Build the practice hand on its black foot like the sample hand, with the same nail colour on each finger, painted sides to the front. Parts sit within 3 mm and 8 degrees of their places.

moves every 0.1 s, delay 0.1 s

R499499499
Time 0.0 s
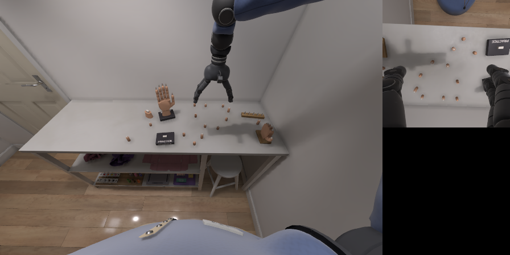C548 R526598388500600500400500503152t500408677i515590678m485590678e618479337

R499496499
R499489499e501493501
R499480499e501484501
R498475498e501479501
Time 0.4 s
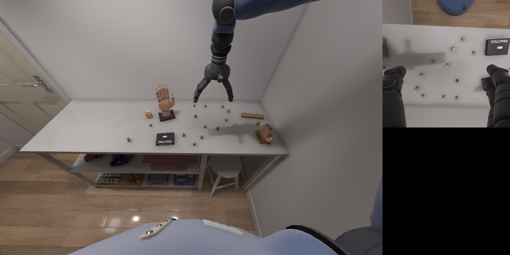C548 R526597388499600500400499503152t500408677i515590678m485590678e618479336

R498476498e501480501
R499478499e501481501
R499483499e501484502
hold
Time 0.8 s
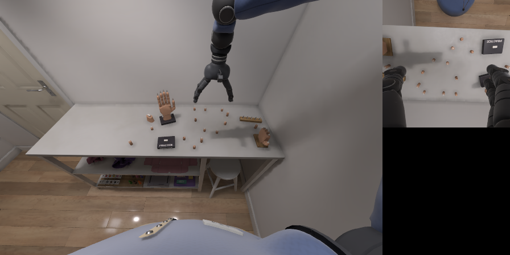C548 R526597388499600500400499503152t500408677i515590678m485590678e618479337

hold
hold
hold
hold
hold
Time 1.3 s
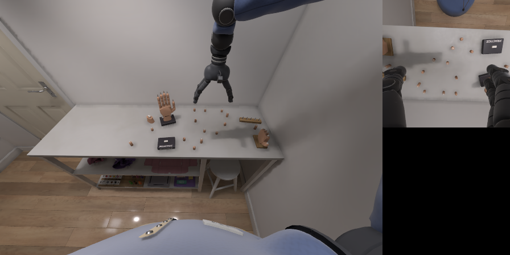C548 R526598388499600500400499503152t500408677i515590678m485590678e618479337

B501504499
B502511498
B504519497
B505527496
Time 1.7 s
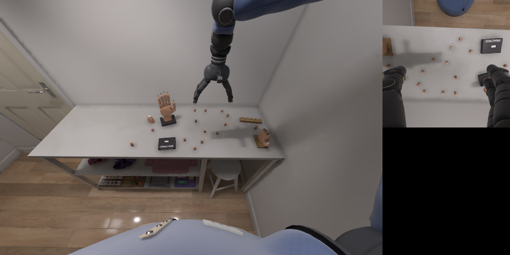C548 R525597389499600500400499503152t500408677i515590678m485590678e616479337

B507534494
B509542493
B509547492
B510552491
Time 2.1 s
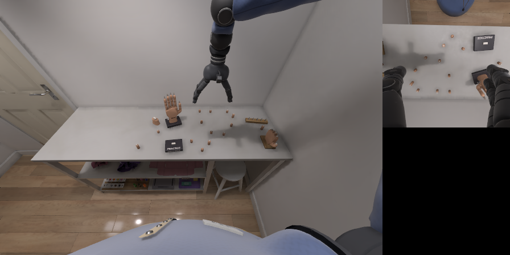C548 R526598388499600500400499503152t500408677i515590678m485590678e617479337

B512558490
B513562490
B513565489
B513566489
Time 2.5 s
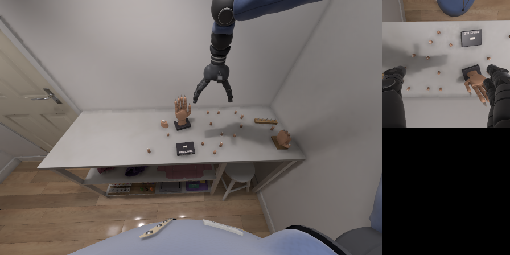C548 R526598388499600500400499503152t500408677i515590678m485590678e617479337

B514568489
B514568488
B514566488
B514565489
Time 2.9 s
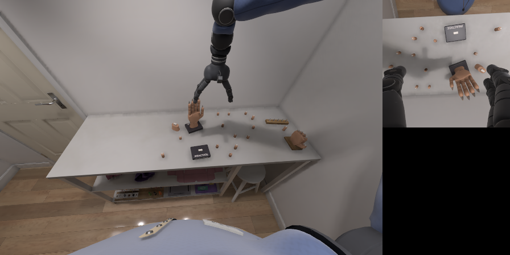C548 R526597388499600500400499503152t500408677i515590678m485590678e618479337

B513563490
B512559490
B511555491
B510550492
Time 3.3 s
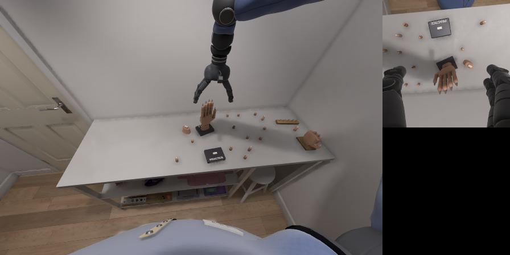C548 R527598388499600500400499503152t500408677i515590678m485590678e619479336

B508543493
B507536494
B506530495
B505523496
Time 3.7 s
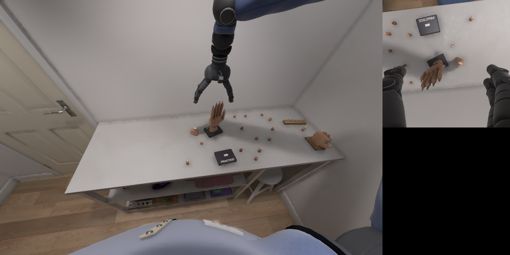C548 R527597388499600500400499503152t500408677i515590678m485590678e619479336

B503514497
B501506499
hold
hold
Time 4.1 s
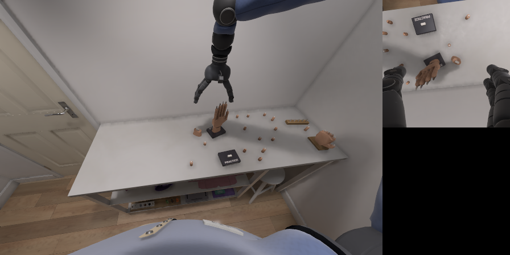C548 R527598388499600500400499503152t500408677i515590678m485590678e619479336

hold
hold
R496492500500498500500t500502500i500498500m500498500
R495488501500495500500t500511500i500489500m500489500
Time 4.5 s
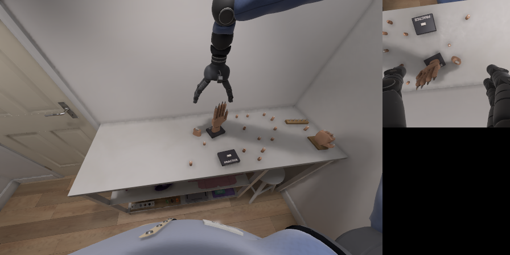C548 R526596388499600500400499501152t500409677i515590678m485590678e618479336

R492497505500487500500t500512500i500488500m500488500
R489512509500479499500t500510499i500490499m500490499
R484529513500470499500t500508499i500490499m500490499e478509518
R479542516501464500500t500506500i500489500m500489500e474515523
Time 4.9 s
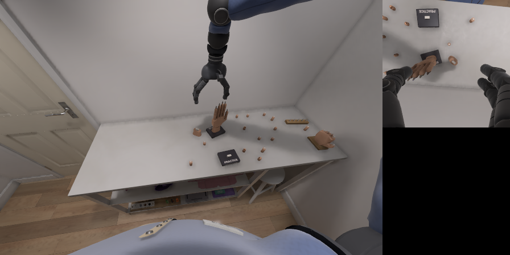C548 R522602393500600499404500471129t500423677i515574678m485574678e611479341

R478555518501461500500t500506500i500488500m500488500e471523528
R478564517501460500500t500507500i500488500m500488500e469531531
R481568515501464500500t500507500i500488500m500488500e470534529
R483570513501468500500t500508500i500488500m500488500e471538528
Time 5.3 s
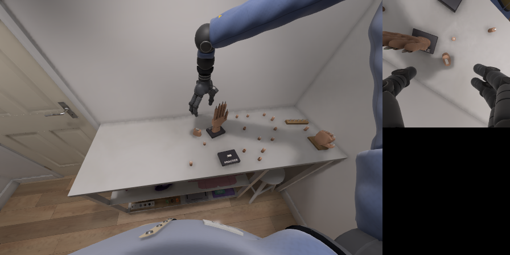C548 R513629400501600499436500423105t500431677i515559678m485559678e597491353

R488567509501477500500t500508500i500488500m500488500e478540525
R492565505501485501500t500509500i500488500m500488500
R496554502501493501500t500509500i500488500m500488500e501549518
R499545499t500510500i500488500m500488500e506547514
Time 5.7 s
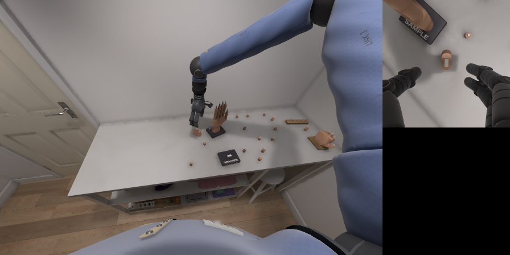C548 R509657403501600499458499409080t500442677i515545678m485545678e590509363

R500530498t500509500i500495500m500495500e503532509
R499517498t500511500i500495500m500495500
R498506499t500512500
R499501498501500500500t500502500i500499500m500499500
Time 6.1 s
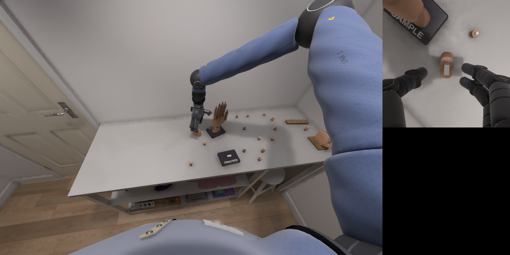C548 R509667403500600499458500409060t500455677i515538678m485538678e590518365

R499499499t500501500i500497500m500497500
Rt500504500i500499500m500499500
hold
Rt500505500
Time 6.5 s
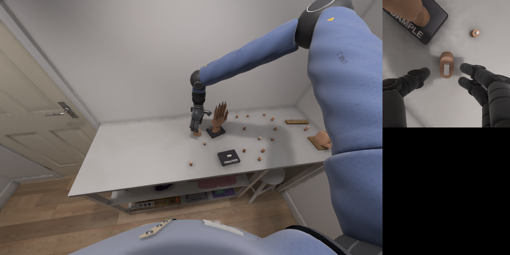C548 R509667403500600500458500409054t500459677i515536678m485536678e590518365

R499498498t500501500i500499500m500499500
R498497498t500502500i500501500m500501500
hold
Ri500501500m500501500
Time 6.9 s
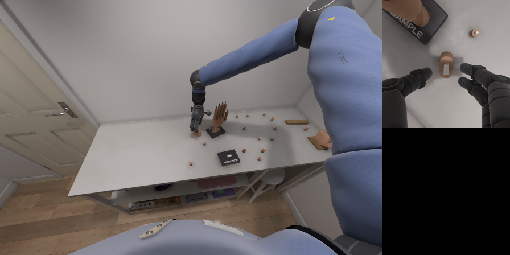C548 R509667403500600500458500409052t500462677i515537678m485537678e590518365

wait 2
R499501499
R499504499
R499508499
R499512499
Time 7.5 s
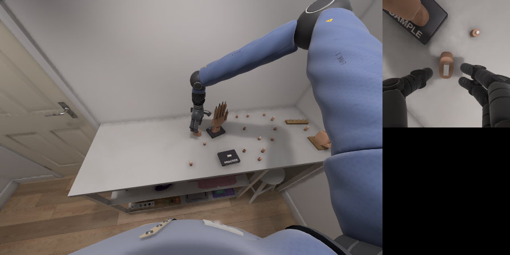C548 R509669403500600500458500409052t500462677i515537678m485537678e590520366

R499515499
R499516499
R499515498
R499513498
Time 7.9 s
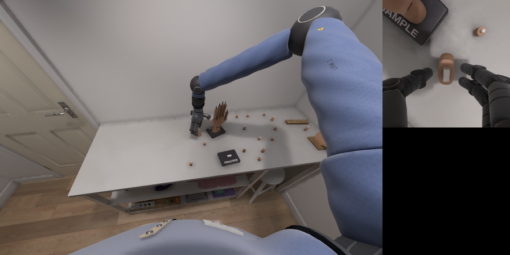C548 R509676403500600500458500409052t500462677i515537678m485537678e589525367

R499509500
R499505500t500505500i500496500m500496500e504512501
R499502499t500506500i500495500m500495500
Rt500506500i500495500m500495500
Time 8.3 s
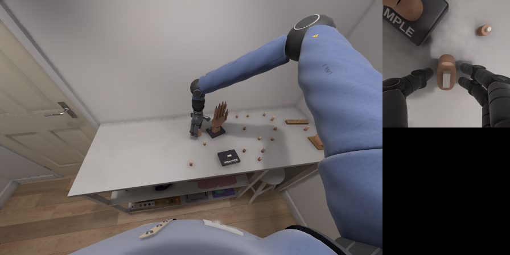C548 R509679403500600500458500409045t500466677i515534678m485534678e590528368

Rt500506500i500495500m500495500
Rt500506500i500495500m500495500
Rt500506500i500495500m500495500
Rt500506500i500495500m500495500
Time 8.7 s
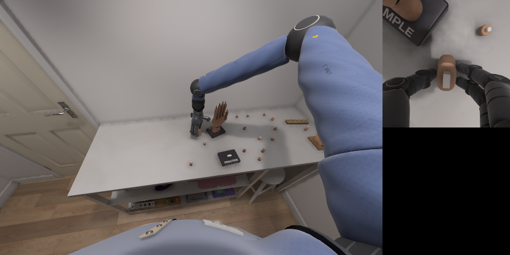C548 R509679403500600500458500409033t500473677i515528678m485528678e590528368

Rt500506500i500495500m500495500
Rt500503499i500498500m500498500
Rt500507497i500495498m500495498
Rt500511495i500492497m500492497
Rt500512495i500491497m500491497
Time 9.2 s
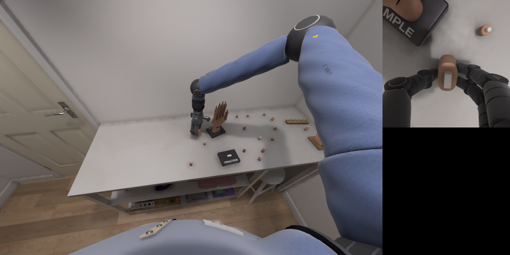C548 R509679403500600500458500409029t500475677i515527678m485526678e590528368

Rt500512496i500490497m500491497
hold
R499497498
R500490495
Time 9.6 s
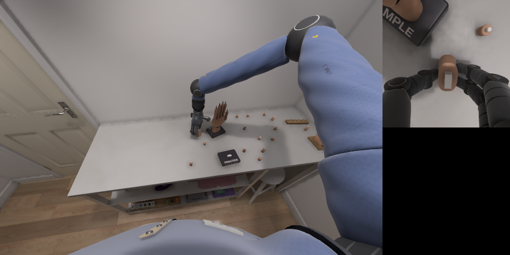C548 R509679403500600500458500409028t500476676i515526678m485526678e590528367

R501481491500498500500
R503470481500495500500
R506463471500493500500
R511465461500491500500e521473487
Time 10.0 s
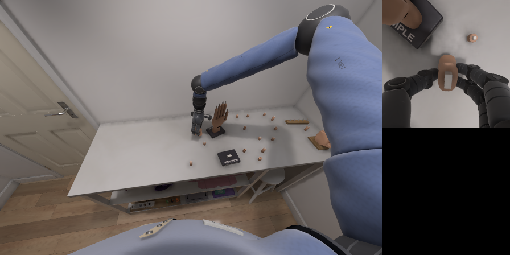C548 R511667395500600501464501407028t500476676i515526678m485526678e596520364

R517473454499488500500e524474485
R523486450499486500500
R528495448499484500500
R534499452499484500500
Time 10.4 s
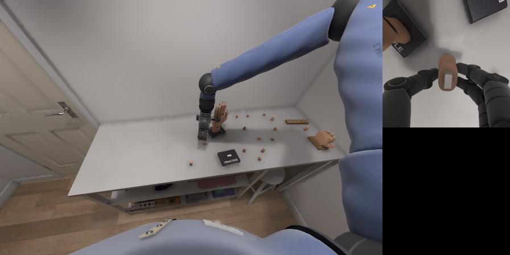C548 R520660377500600501481501402028t500476676i515526678m485526678e605512359

R540499458499484499500e537494481
R546499463499484499500e541494477
R548499468499485499500e545497474
R545499475499487500500e545500472
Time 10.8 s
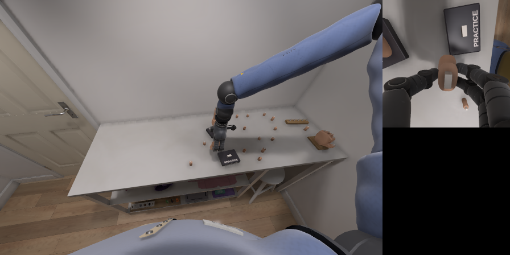C548 R541661358500600501508501400028t500476676i515526678m485526678e627508347

R540500481499489500500e542504473
R532507487499491499500e539521479
R523512491499494499500e538537483
R513514495499497499500e527536490
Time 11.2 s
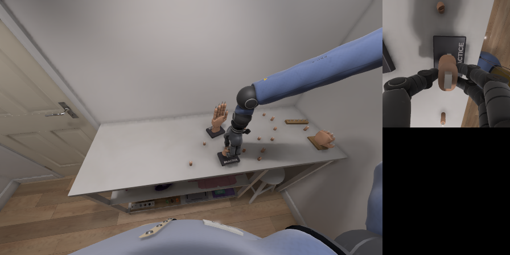C548 R555663353499600500522500402028t500476676i515526678m485526678e640512340

R505511498500498499500e512524497
R500505498e506513499
R499500499e504505498
hold
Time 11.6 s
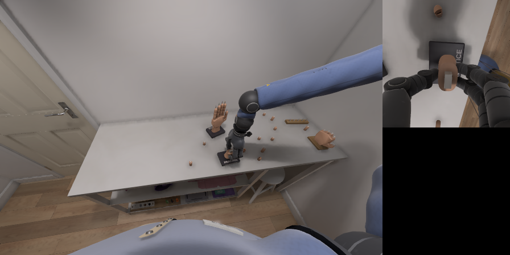C548 R558667352500600500524500403028t500476676i515526678m485526678e647523337

hold
R498500501e503507499
R498501502499501499500e502512501
R498502502e505514500
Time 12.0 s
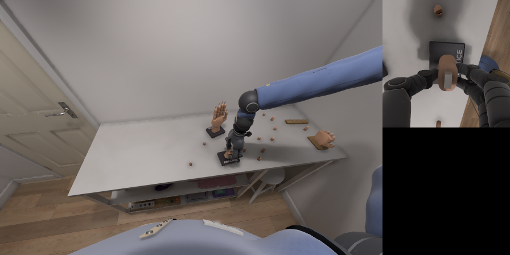C548 R558668353501600499523499403028t500476676i515526678m485526678e647525338

R498502501499500500500e506514498
R499502499e507514497
R499501499e508515496
R499501499e508515496
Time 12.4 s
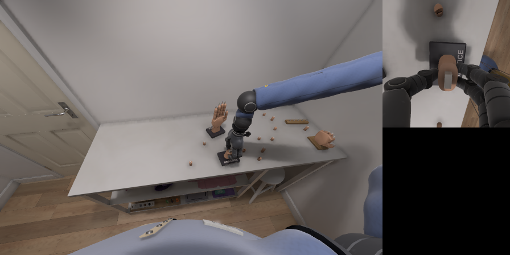C548 R557669353501600498523498403028t500476676i515526678m485526678e649531337

R499501499e505514497
R499501499e505509497
R499501499
R498501499
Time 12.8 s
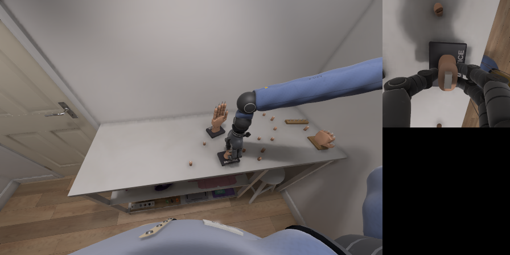C548 R557670353501600498523498403028t500476676i515526678m485526678e650534337

R498501499
R499500499
hold
hold
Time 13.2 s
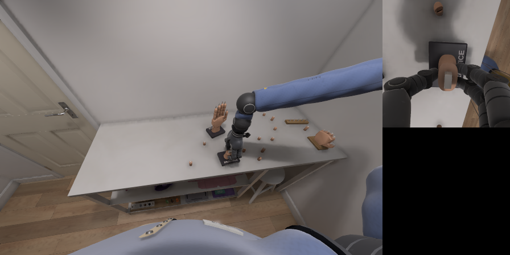C548 R557671353501600498523498403028t500476676i515526678m485526678e650535337

R499501499t500510497i500492498m500492498
R499503499t500507498i500493498m500494498
R499503499t500506499i500495499m500495499
R499503499t500505499i500496499m500496499
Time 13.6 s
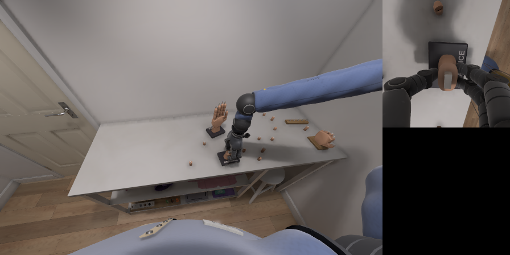C548 R557672353501600498523498403029t500475677i515526678m485526678e650536337

Rt500504499m500497499
R499500499t500503499i500497499m500498499
Rt500501500i500499500m500499500
Rt500499500i500501500m500501500
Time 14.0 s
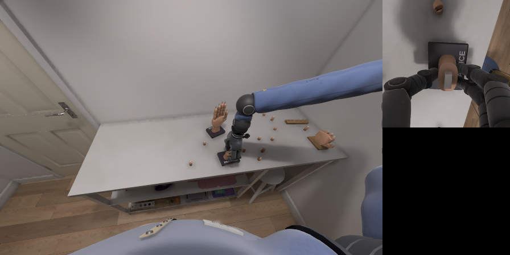C548 R558673353501600498523498403031t500474677i515527678m485527678e650536337

Rt500497500i500502500m500502500
Rt500496500i500503500m500503500
Rt500496500i500504500m500504500
Rt500491500i500507500m500507500
Ri500505500
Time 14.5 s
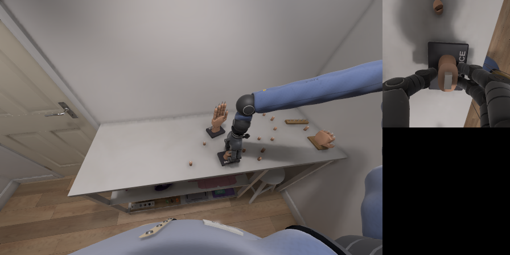C548 R558673353501600498523498403041t500468677i515532678m485532678e650537337

hold
Rm500501500
R499497499t500501500i500499500
R500489499t500503500i500498500m500498500
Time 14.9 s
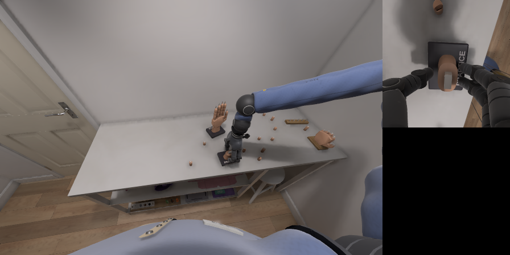C548 R558673353501600498523498403049t500463677i515535678m485535678e650536337

R502479499500501500500m500497500
R507464499500503500500t500503500i500498500m500498500
R513454498500504500500t500501500i500499500e517472476
R520454497500506499500m500499500
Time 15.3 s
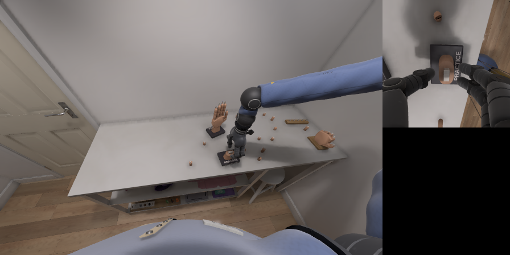C548 R561659353500600499520499402044t500467677i515533678m485533678e655527330

R526461497500508499500t500499500
R532477497500510500500
R539490498500511500500
R545498498499513499500e532506459
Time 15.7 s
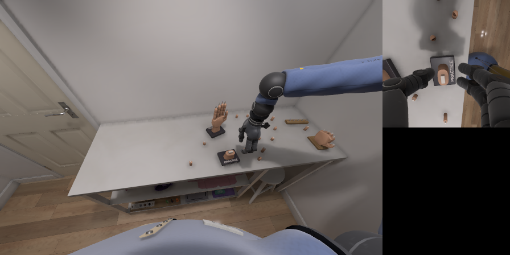C548 R576648352500600499505499400044t500466677i515533678m485532678e668524314

R550499499500515499500e531508455
R555498500500517499500e533513449
R561498500500518499500e532516445
R566499501501519499500e529517443
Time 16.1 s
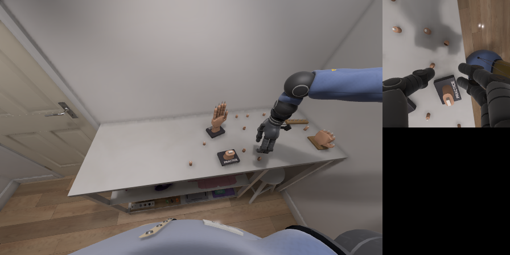C548 R601648353500600499480499402044t500466677i515533678m485532678e682529292

R568499503501520499500
R568499505500520499500
R569499507500521498500
R567498509501521498500e509512469
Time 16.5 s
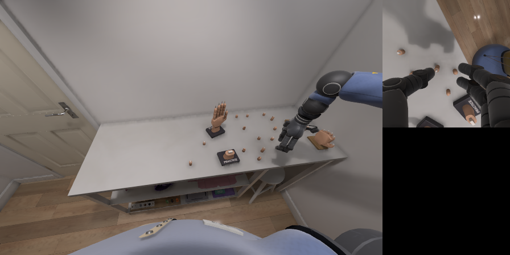C548 R632648356499600499450499413044t500466677i515533678m485532678e691537270

R568498512501521498500e507508474
R568498514501520498500e505509482
R569498517500521498500e503507491
R567498519500521499500e500500500
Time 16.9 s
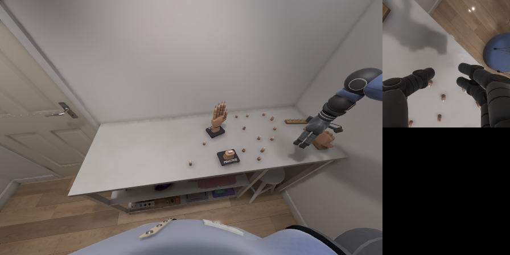C548 R662648362499600499426499433044t500466677i515533678m485532678e693541262

R567498521501520498500
R564497521501519498500
R559497520501519498500
R555496521501518498500e494493523
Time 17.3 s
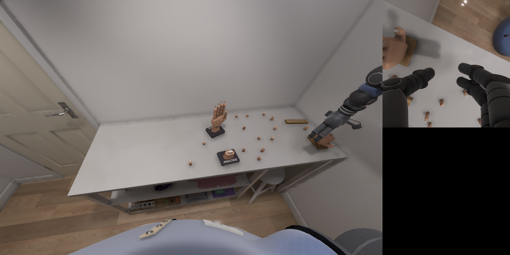C548 R691648371498600499409498459044t500466677i515533678m485532678e692540265

R549497519501515498500
R543496518501513498500
R537497516501511498500
R530497515501510498500
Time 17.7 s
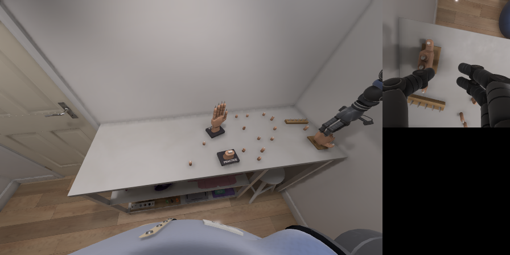C548 R711648378499600500402499478044t500466677i515533678m485532678e689538274

R524497513501508498500
R518497510500506498500
R512498507500504499500
R507501504501503499500
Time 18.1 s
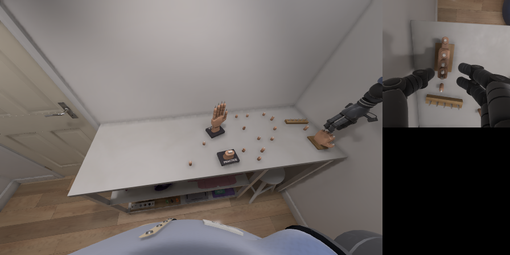C548 R720648383499600500401499488044t500466677i515533678m485532678e687537281

R503504501
R500502499
hold
R498498499
